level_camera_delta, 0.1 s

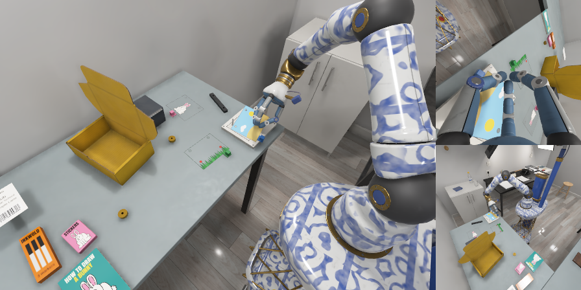R 150 554 541, -52 60 -61, -85 -41 32, 7, tips 0 -12 147, 9 5 146, -10 6 146. Base. Camera 651, 1 78 62, 100 -2 0

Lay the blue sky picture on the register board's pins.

R506502500504496501506t500496500i504502501m496502501 B500500500
